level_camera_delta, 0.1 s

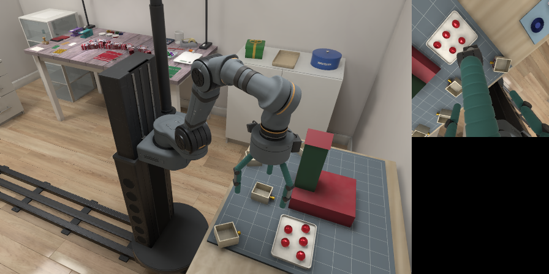R 160 604 547, 0 100 0, -41 0 -91, 128. Base. Camera 804, 0 61 79, 100 0 0

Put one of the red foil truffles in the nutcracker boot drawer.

R517519499500510500460
